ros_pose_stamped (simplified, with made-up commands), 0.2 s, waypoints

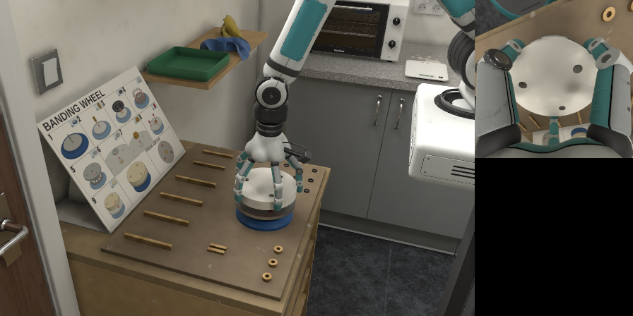R 466 100 945, 0 0 -100, 95 31 0, 143, tips 0 -80 147, 76 -25 147, 47 64 147, -46 64 147, -75 -24 146. Base. Camera 231 990 1562, 28 -81 -51, -94 -34 2
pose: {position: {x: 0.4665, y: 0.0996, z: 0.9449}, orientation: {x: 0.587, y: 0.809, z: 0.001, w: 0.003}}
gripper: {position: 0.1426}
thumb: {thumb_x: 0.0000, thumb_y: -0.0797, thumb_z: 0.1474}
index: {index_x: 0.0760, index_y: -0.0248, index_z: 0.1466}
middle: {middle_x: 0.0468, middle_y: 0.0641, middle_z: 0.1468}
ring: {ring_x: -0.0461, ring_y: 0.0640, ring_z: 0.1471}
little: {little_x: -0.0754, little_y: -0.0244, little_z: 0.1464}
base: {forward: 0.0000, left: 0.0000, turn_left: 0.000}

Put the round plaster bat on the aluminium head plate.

pose: {position: {x: 0.4659, y: 0.0997, z: 0.9425}, orientation: {x: 0.589, y: 0.808, z: 0.001, w: 0.002}}
gripper: {position: 0.1276}
thumb: {thumb_x: 0.0000, thumb_y: -0.0507, thumb_z: 0.1490}
index: {index_x: 0.0309, index_y: -0.0088, index_z: 0.1446}
middle: {middle_x: 0.0204, middle_y: 0.0262, middle_z: 0.1449}
ring: {ring_x: -0.0192, ring_y: 0.0268, ring_z: 0.1459}
little: {little_x: -0.0305, little_y: -0.0087, little_z: 0.1434}
base: {forward: 0.0000, left: 0.0009, turn_left: 0.000}
